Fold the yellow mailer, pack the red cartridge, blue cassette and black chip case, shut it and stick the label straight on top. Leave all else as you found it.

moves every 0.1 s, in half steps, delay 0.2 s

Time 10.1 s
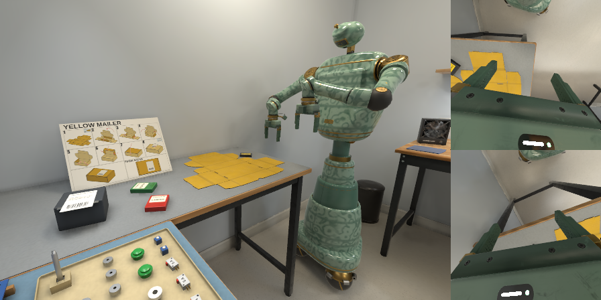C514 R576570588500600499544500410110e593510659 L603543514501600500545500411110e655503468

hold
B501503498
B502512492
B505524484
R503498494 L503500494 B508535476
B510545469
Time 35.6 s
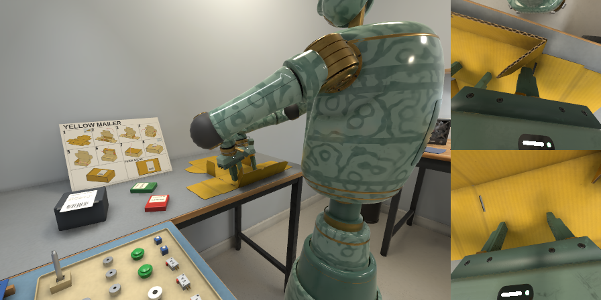C514 R527590490521594473423500437080e584517517 L512587459518597515425524439000e489520381

L530500485
L513500493
L494500501
L477502508
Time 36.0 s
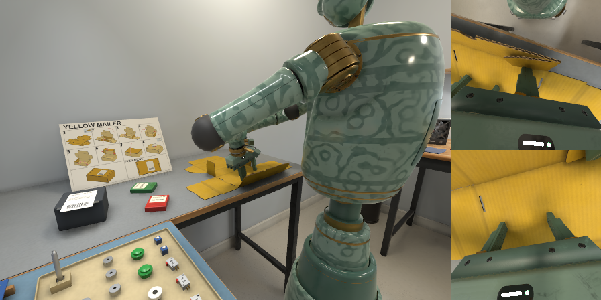C514 R527590490521594474423500437080e584517517 L518587456519597515424524439000e489521380

L459500512
L447496511502498502500
L441492506505498507510
L444484497509496511506
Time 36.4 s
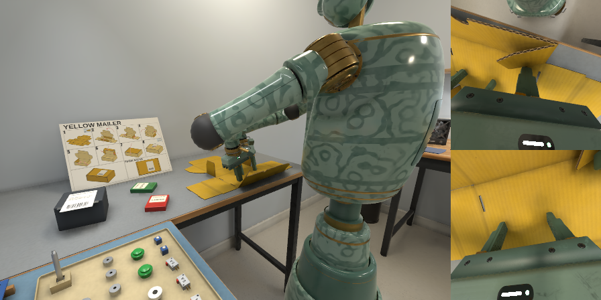C514 R527590490521594474423500437080e584517517 L510587458518597516425524439000e488520380

L445482503507496515512
L446486523497498514500
L456490536492500517528
L479492534498498526500
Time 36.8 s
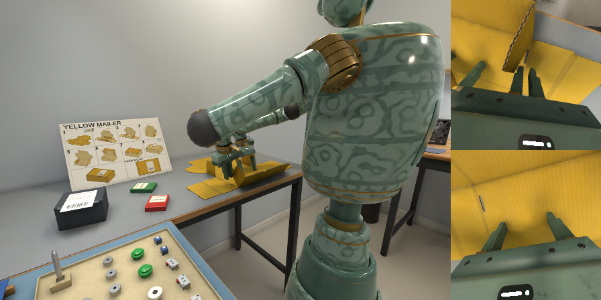C514 R527590490521594474423500437080e584517517 L498583460509598519424519438012e487517379

L498496518509498535507
L516500498519498536500
L528504483525498535495
L531506473529498533500
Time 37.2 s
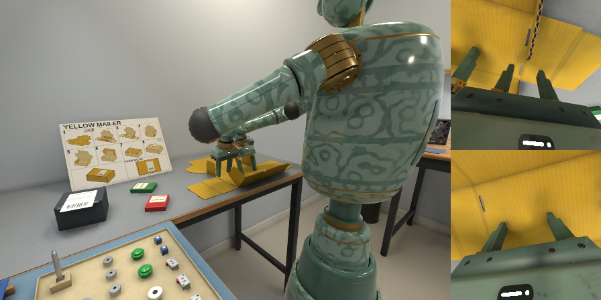C514 R527590490521594473423500437080e584517517 L496582464489597521422505437046e487517384

L524510478526498527474
L509516495517500514500
L493518511508500505494
L482512522502500502500
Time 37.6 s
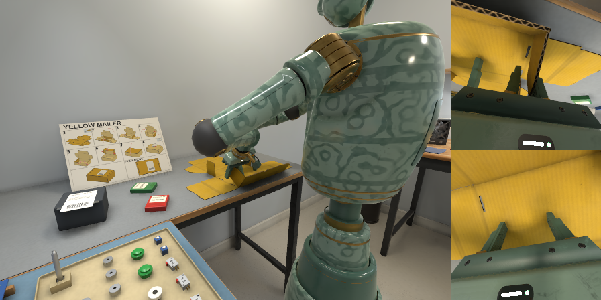C514 R527590490521594474423500437080e584517517 L502584460469586539422500437020e491524374

L477506526
L477510528
L477512526500500500513
L482514522e498498520
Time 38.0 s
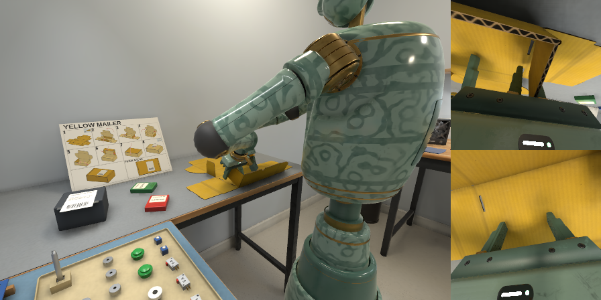C514 R527590490521594474423500437080e584517517 L498586465468586540422500437014e491524377

L487514515498500500540
L491512509498500498540
L495510506498500498540
L496510504498500500540
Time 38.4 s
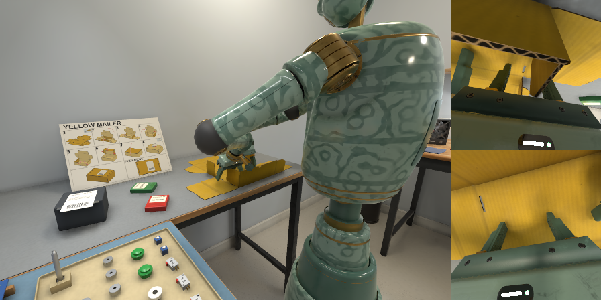C514 R527590490521594474423500437080e584518517 L495588468468587539422500437067e491524381

L498512502498500498514
L500516500496500498500
L500520498496500498500
L503524494496500496500
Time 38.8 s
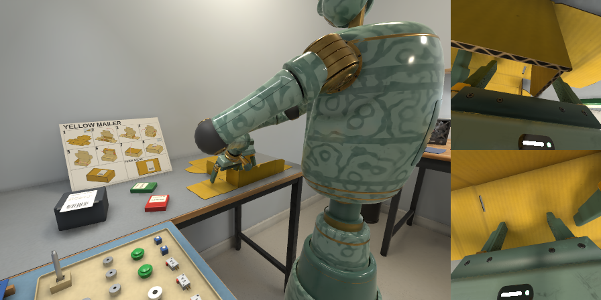C514 R527590490521594474423500436080e584518517 L495589469470588536422500437110e491524382

L505524494496500498500
L505522494
hold
hold
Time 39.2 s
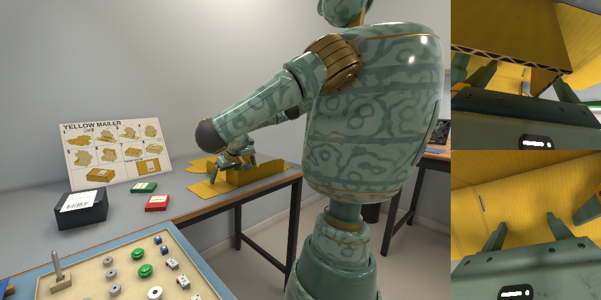C514 R527590490521594474423500436080e584518517 L495590469472590534422500437110e491523384

R502502498
R502486500
R506466501502500500500
R513454507504502504473
R540466524511502511500
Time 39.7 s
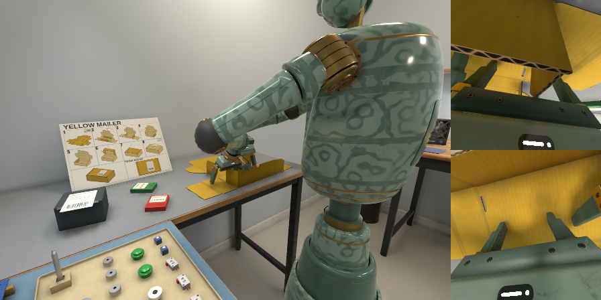C514 R528586490521594474423500436080e585516519 L495590469472590534422500437110e491523383

R570484541518500520460
R586494548522500524474
R590498547522502526475
R593502535520502524500
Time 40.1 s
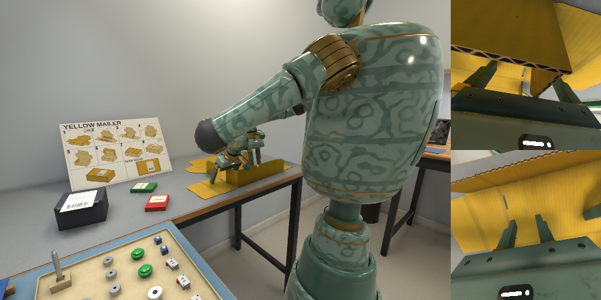C514 R541581498508599486422497437027e602512534 L495590469472590534422500437110e491523383

R597504519518500520494
R596506507516500520500
R595510497514502517495
R586510486513502515500
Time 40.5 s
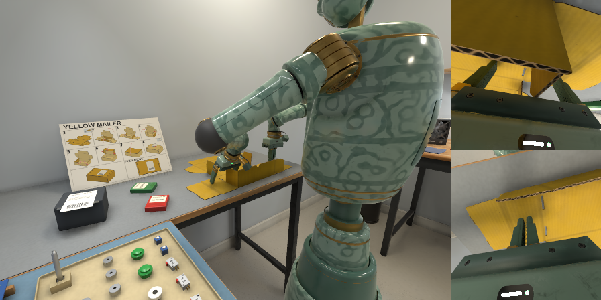C514 R562582503490599500423492437005e627512542 L495590469472590534422500437110e491523383

R575510473511500513500
R558508457507500509500
R539508446506502505500
R503508448
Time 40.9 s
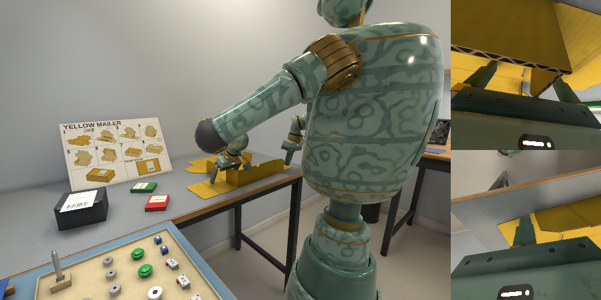C514 R579584498480598508423489437000e642515540 L495590469472590534422500437110e491523383

R474508461
R461508488500500502500
R461506512498500504500
R461504530491500509500
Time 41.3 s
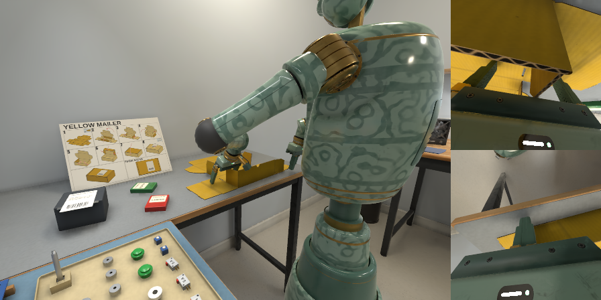C514 R576586490478597510423489438000e636521538 L495590469472590534422500437110e491523384

R460502538487498513500
R454500536487498511500
R447500525489498507500e485484509
R443498511488498499500
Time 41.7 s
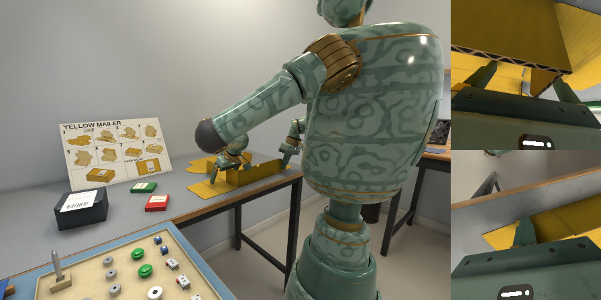C514 R567587497471596502424479438000e638517539 L495590469472590534422500437110e491523383

R441498502487498493500
R442496498489496491500
R444496499489496491500
R451498487489496491500
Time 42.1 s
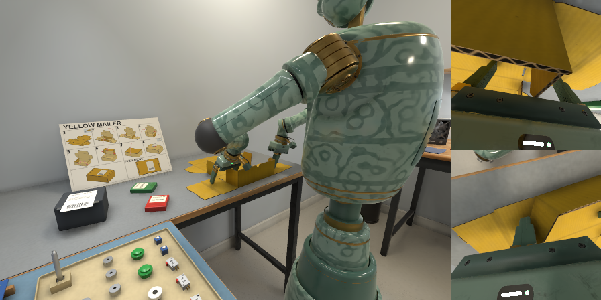C514 R555586498475597493425476439000e628516540 L495590469472590534422500437110e491523383

R459500472491498493500
R472500459494498495500
R485500448
R499500448
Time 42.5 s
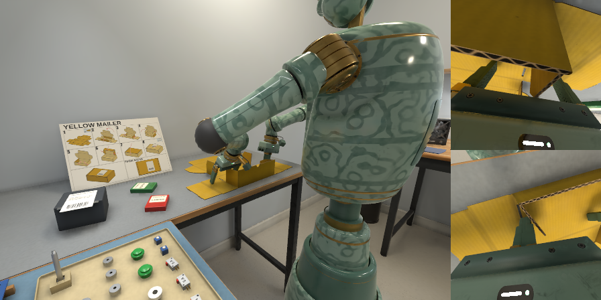C514 R546586493481597486425476439000e617517537 L495590469472590534422500437110e491523383

R508498455
R507498473
R503500492
R499502514498500500500
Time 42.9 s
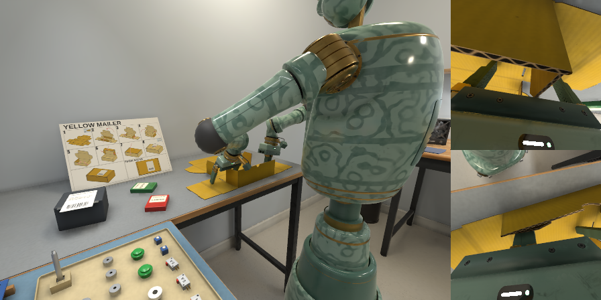C514 R546586484481597486425476438000e613519535 L495590469472590534422500437110e491523383

R497500534
R499496552502500500500
R504492563504500500500
R508486565508502499500
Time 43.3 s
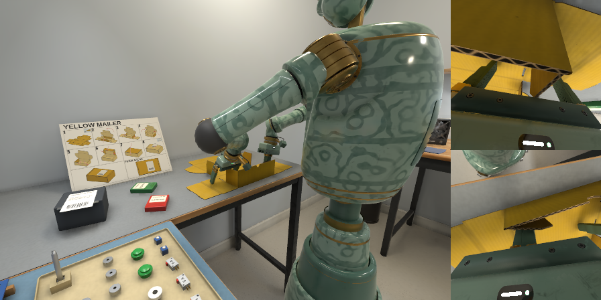C514 R546586490481597486425476439000e616517537 L495590469472590534422500437110e491523383

R504482563513502493514
R484488559512500483500
R465496555510500475536
R449498547507500473500
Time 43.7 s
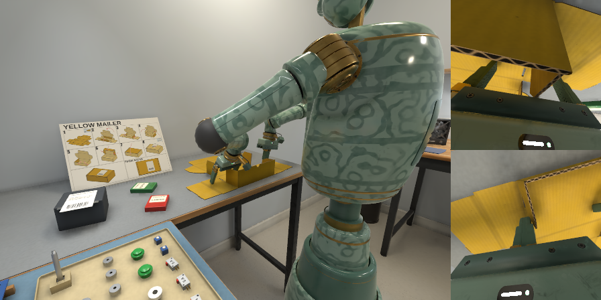C514 R546583504486599493423485438000e616512540 L495590469472590534422500437110e491523383

R446498543502498476534
R447496545499498486500
R453494548499500494497
R457496550498500496500
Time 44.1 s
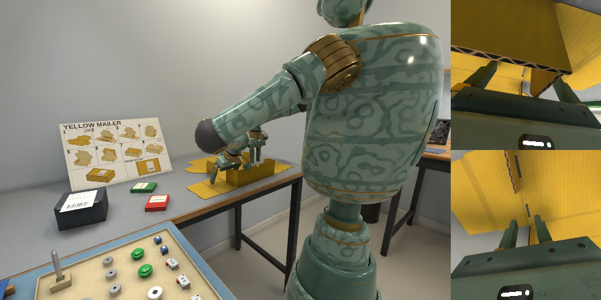C514 R535582514503600495423499437034e601509535 L495590469472590534422500437110e491523384

R457496548496500498500
R464494541498500498500
R475496532500500498500
R486498517
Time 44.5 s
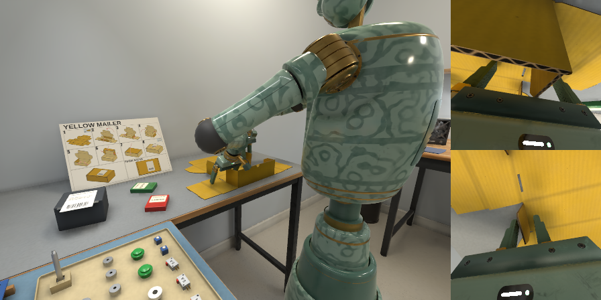C514 R526581524507599492423500437031e593508530 L495590469472590534422500437110e491523383

hold
R498500500
R500500500500500500469
hold
hold
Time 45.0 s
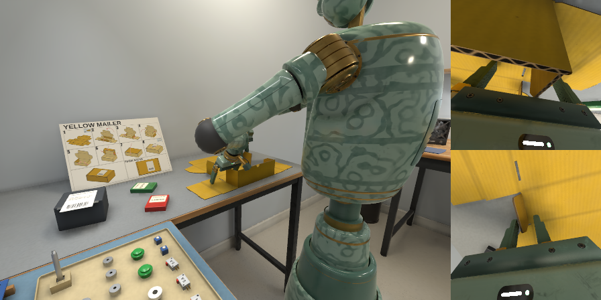C514 R524581527507599492423500437031e591508529 L495590469472590534422500437110e491523383

hold
hold
R500500500500500500500
hold
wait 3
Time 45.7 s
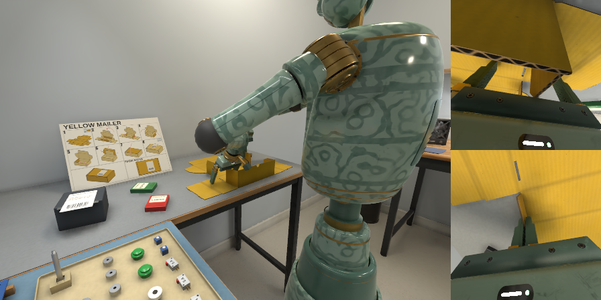C514 R524581526506599492422500437002e591508529 L495590469472590534422500437110e491523383

R498502502
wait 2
R502496500513500509505
R507488495526500521500
R509486491530500525500
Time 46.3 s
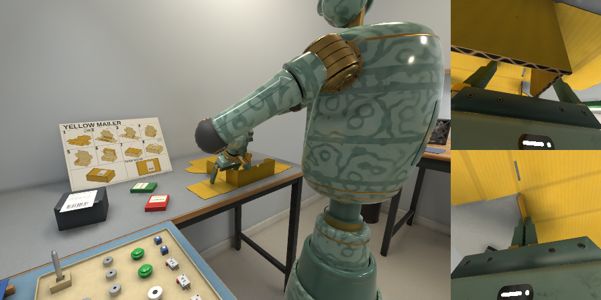C514 R525581526504600496422500437002e593508530 L495590469472590534422500437110e491523384

R511486487530498523500
R511486485530498523500
R511486485528498523500
R512488483528498523500
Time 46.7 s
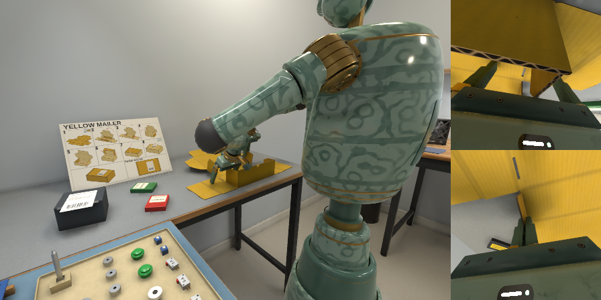C514 R527577524485597519422500437002e601506536 L495590469472590534422500437110e491523383

R514490481528498523500
R516490477528498523500
R519492474526498521500
R521496468519498516500e504514496
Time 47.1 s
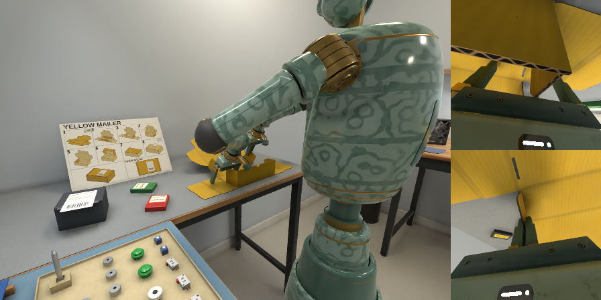C514 R530575521468586540422500438002e606509537 L495590469472590534422500438110e491523383

R524500462511498509500
R526506460504496502500
R526514458500496500500
R526522456498496498505
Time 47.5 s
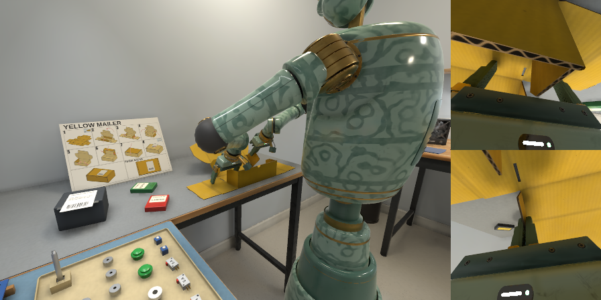C514 R535574515460576551421500439003e606512536 L495590469472590534422500438110e491523383

R524530458
R524538462496494496500
R519540468
R510532479496496496500
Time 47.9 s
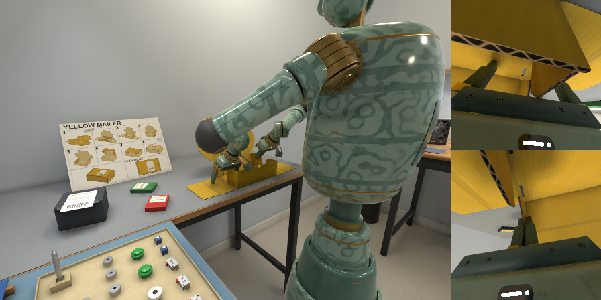C514 R540578508459575552421499438003e607518534 L495590469472590535422500438110e491523383

hold
hold
hold
R501516494e494498499
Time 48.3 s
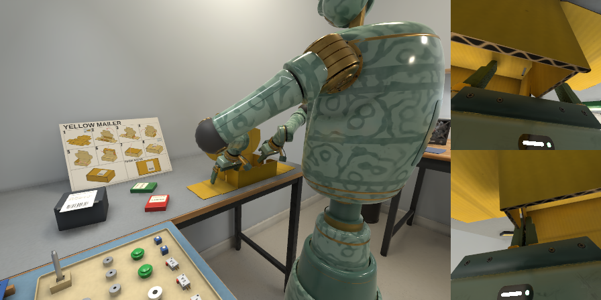C514 R542580506459575551422500438003e608520532 L495590469472590535422500438110e491523383

R503522490
R503520490
hold
hold
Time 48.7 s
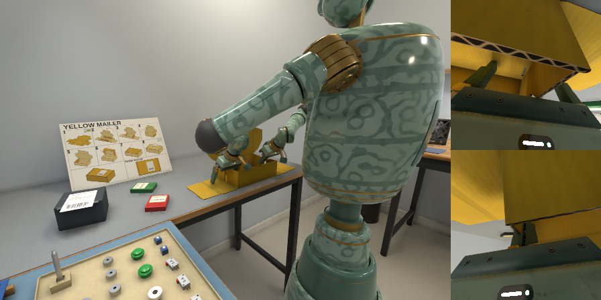C514 R543582505459575552422500438003e607521532 L495590469472590535422500438110e491524383

hold
R496508498498498498490 L500512496506500503467
L501502494509504507460
R498508498498498498500 L500500496509504507460
